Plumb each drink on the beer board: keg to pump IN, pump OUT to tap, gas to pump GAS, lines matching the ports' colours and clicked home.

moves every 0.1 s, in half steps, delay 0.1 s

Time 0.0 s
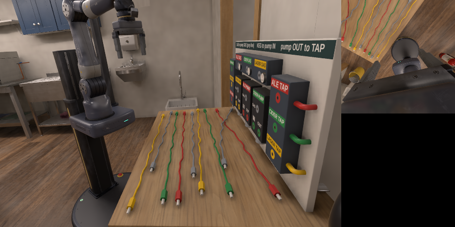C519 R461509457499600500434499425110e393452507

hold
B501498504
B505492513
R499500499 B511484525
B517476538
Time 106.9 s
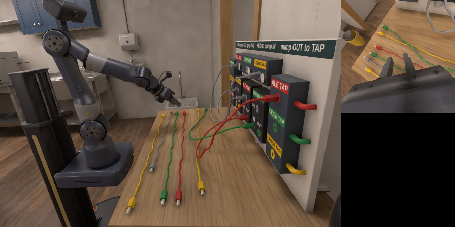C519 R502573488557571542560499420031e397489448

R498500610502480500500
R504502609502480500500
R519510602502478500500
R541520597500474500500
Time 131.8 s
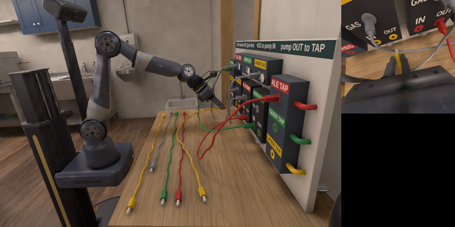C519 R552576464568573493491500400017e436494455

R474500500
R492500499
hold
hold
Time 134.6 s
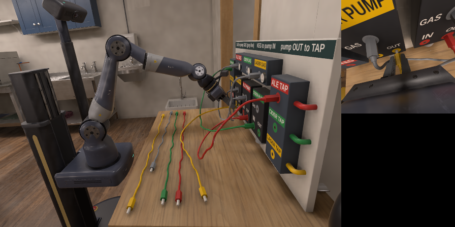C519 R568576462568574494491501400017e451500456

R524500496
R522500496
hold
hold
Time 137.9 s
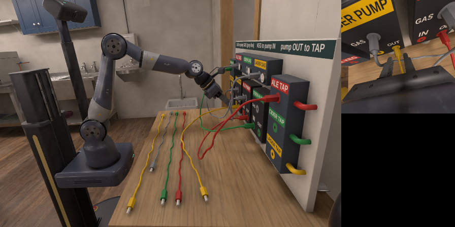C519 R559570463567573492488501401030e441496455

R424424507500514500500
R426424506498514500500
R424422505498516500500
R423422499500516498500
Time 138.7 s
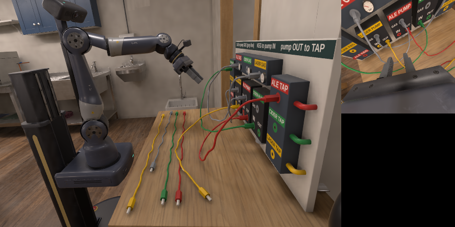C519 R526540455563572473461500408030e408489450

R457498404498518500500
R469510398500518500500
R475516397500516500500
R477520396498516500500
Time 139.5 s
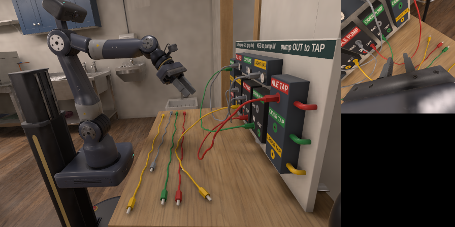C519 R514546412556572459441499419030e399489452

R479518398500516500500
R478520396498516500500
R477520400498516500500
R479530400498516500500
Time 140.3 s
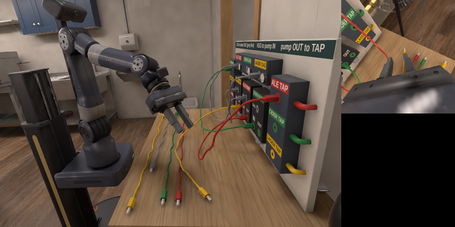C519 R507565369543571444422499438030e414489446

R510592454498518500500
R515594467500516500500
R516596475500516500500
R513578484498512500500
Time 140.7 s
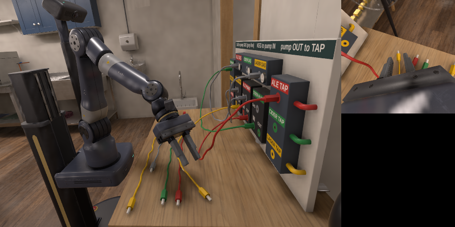C519 R509583363537571440415499447030e430493436

R510556488498508498500
R505532493500506498500
hold
hold
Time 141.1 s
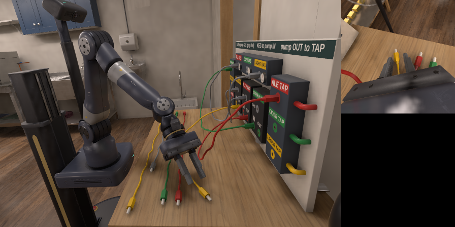C519 R511592361534571438413499451030e436495432

hold
hold
R505508503500506500500
R511516504502510500500
R514524500502508500500
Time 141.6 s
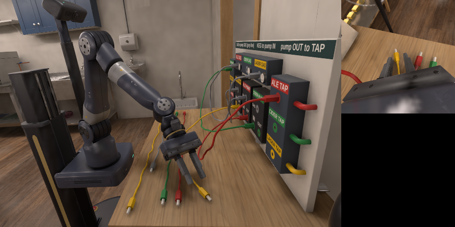C519 R512593362533571437412499453030e438496432

R513530494500506498500
R509530490
R506526489500502500500
hold
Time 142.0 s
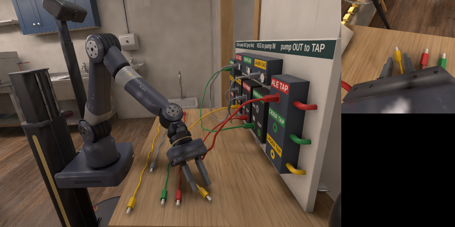C519 R514599360531571436410500457030e444499429

R500504498
hold
R498500500500500500469
hold
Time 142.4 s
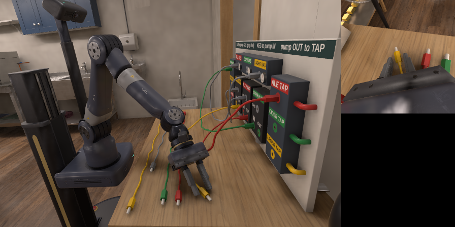C519 R515600359530571436410500457026e444500428

hold
hold
hold
hold
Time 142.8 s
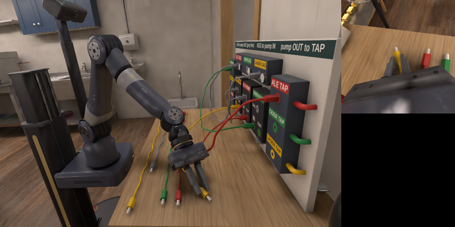C519 R515600360530571436410500457016e444500428

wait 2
R500478500500498500500
R498454500500494500500
R494432503500484500500
R488424510500474500500
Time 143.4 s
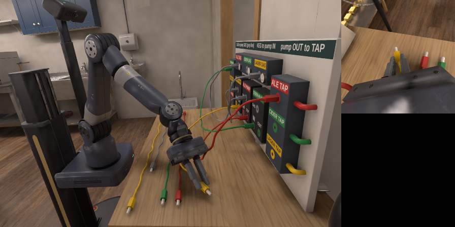C519 R514592360534571438413500452015e438496431

R466436524500468500500
R447454537500464500500
R458472538500466500500
R481482530500468500500
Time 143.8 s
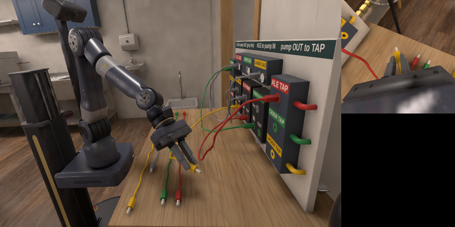C519 R506581366548571448427500432015e422491439

R514488520500466500500
R551492512500464500500
R578498507500462500500
R590500503500460500500
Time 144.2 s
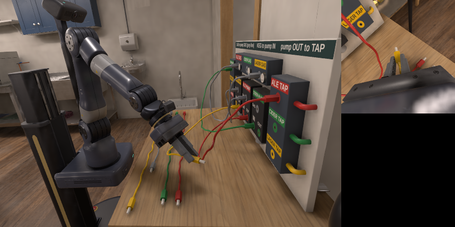C519 R515579369560571462447500415015e424491436

R598500502500460500500
R598500502500462498500
R592500503500462498500
R590500503500464498500
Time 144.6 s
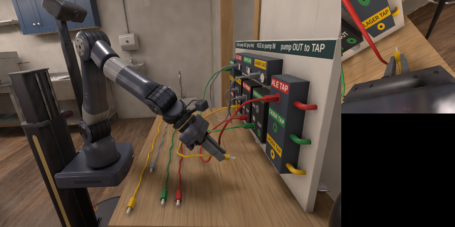C519 R536580369568571482474500403015e437497426

R573500502500470498500
R553500501500478500500
R529500501500488500500
R510498500
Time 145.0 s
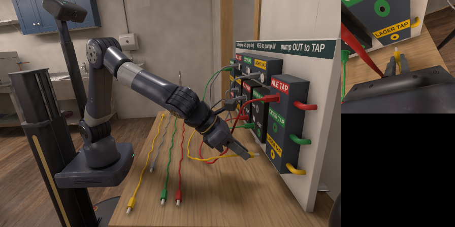C519 R548580370570571493490500400015e446503421

hold
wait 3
R498500500
R496500503
hold
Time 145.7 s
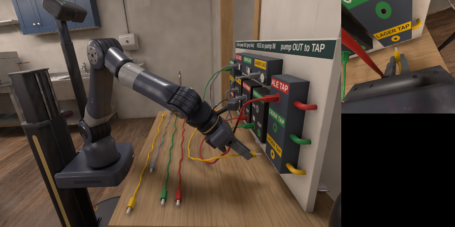C519 R549580370571571493490500400015e446503421

hold
R502498498
R511496492498498500500
R522492486
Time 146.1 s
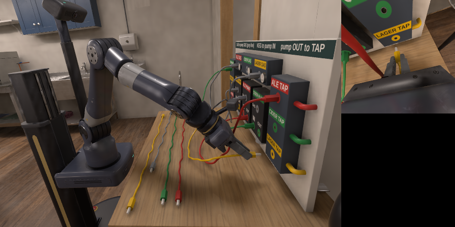C519 R549580369571571493491500400015e447503420

R529494489
R530496495
R526498498
R526498498
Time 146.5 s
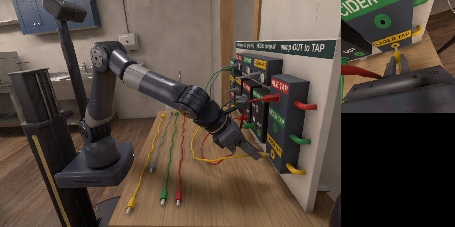C519 R555579367570571493491499400015e451506418

R526498500
R530498497
R532498497
R538498496
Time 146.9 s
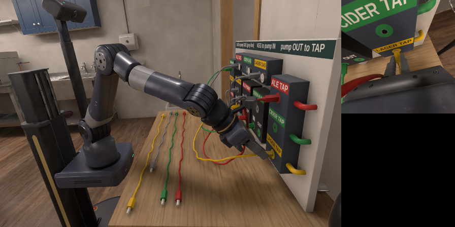C519 R559579367569572494492500400015e454509417

R534498496
hold
hold
R522498496
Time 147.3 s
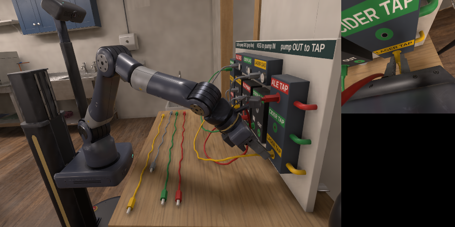C519 R559579367568573494491500400015e455509417

R512498498
R504498499
R496498501499500494500
R496498501
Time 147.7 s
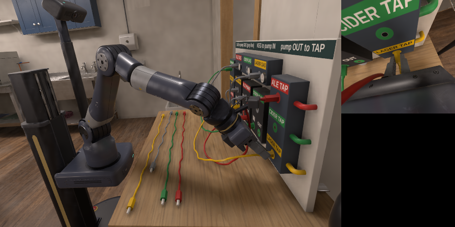C519 R559579367570572494491500400015e453508417

R496498501
hold
hold
R496498501500500500511
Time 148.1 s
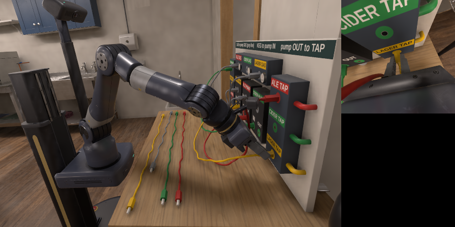C519 R559579367570571494491500400015e453508417

hold
hold
hold
R488494500
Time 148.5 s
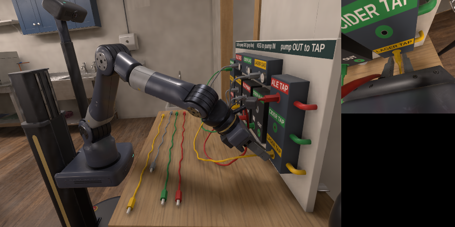C519 R559579367570571494491500400026e453508417

R470486503
R450468504500508500505
R436446505500520500500
R428432506500530500500
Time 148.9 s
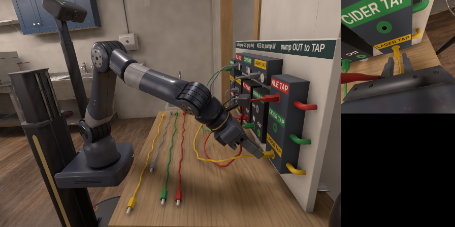C519 R551574367570571491487500401031e444501422

R428428506500536500500
R426436506500536500500
R422452505500536500500
R414470504500538500500
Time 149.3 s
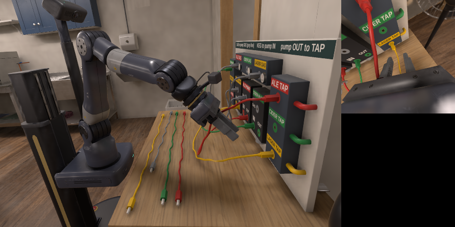C519 R532559369564570470458500409031e429493434

R410490505502538502500
R405506504502538502500
R401518502500538500500
R399526503500538500500
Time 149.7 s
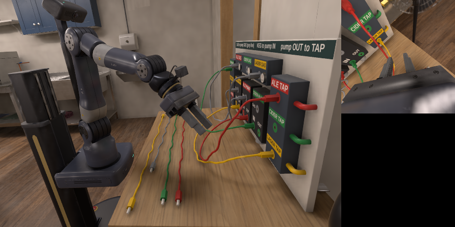C519 R515559370555571455437500422031e416489444

R399528503500538500500
R401528502500540502500
R405528504502538502500
R419530501502538500500
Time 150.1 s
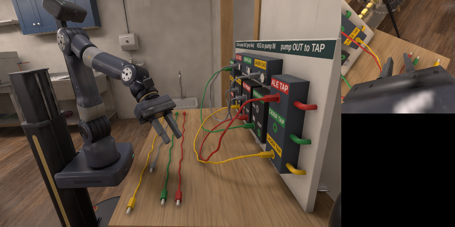C519 R493565371540570441417500444031e406489452

R437534496500540500500
R460542492500540502500
R482546491500538502500
R508552487500538500500
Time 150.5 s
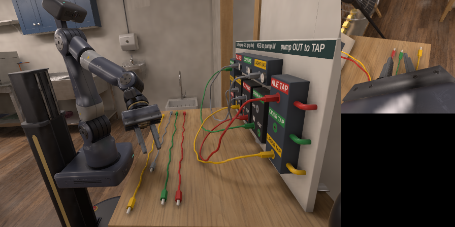C519 R481573370522571433405500469031e408489450

R532556483500540500500
R549558480502538500500
R561560480500536500500
R558552482500530500500
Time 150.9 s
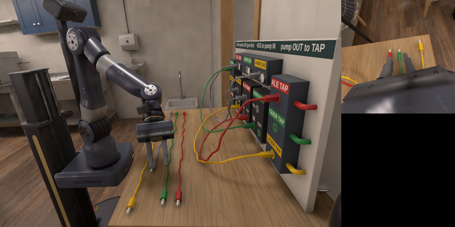C519 R488585366502571429400500498031e432493438

R544538486500522500500
R527522491500514498500
hold
hold
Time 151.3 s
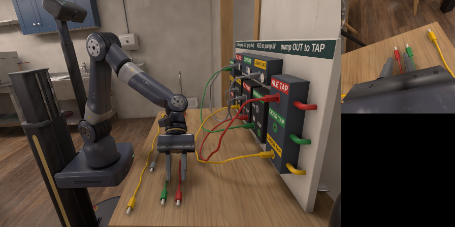C519 R497593363491570430401500513031e443498433

hold
R500514488502496500500
R500530476502492500500
R500534474500494500500
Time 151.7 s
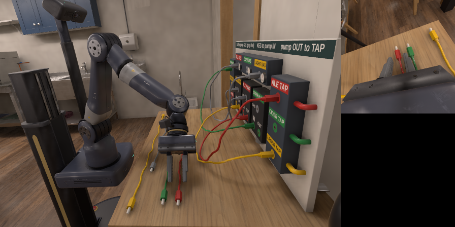C519 R497596361493571430400500510031e444498431

R499530482500496500500
R498518490
hold
hold
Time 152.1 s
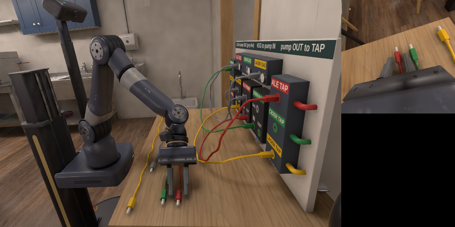C519 R497600358495571430400500508031e446500429

R498498500500500500469
hold
hold
hold
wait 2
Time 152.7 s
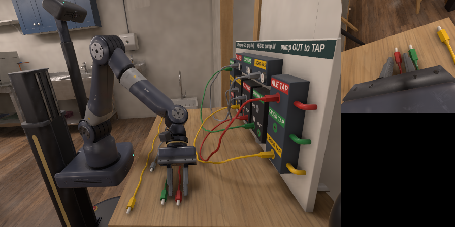C519 R497600358495571430400500508025e446500429

hold
hold
hold
hold
R500478502
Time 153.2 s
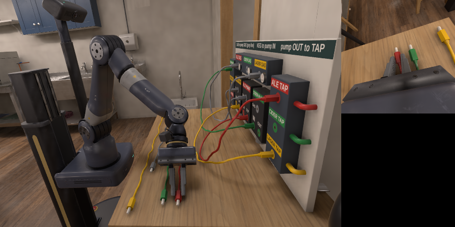C519 R497600358495571430400500508017e446500429

R501454504500496500500
R500430512500486500500
R501412520500478500500
R503400528500472500500
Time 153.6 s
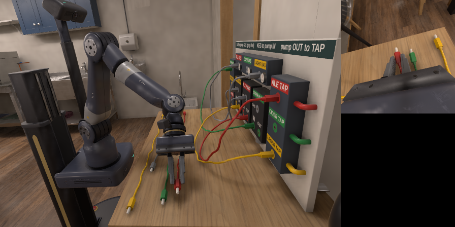C519 R498583361503571430400500496017e436495435

R505396530500468500500
R505400532500466500500
R506402534500464500500
R505408544500464500500
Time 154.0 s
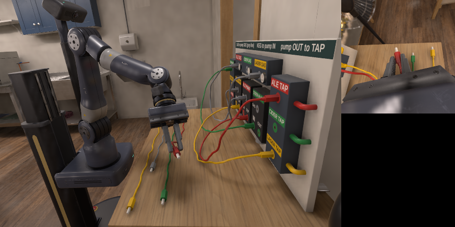C519 R499564368519571432404500473017e418490444

R507418552500464500500
R510434561500464500500
R512448571500462500500
R514464581500462500500
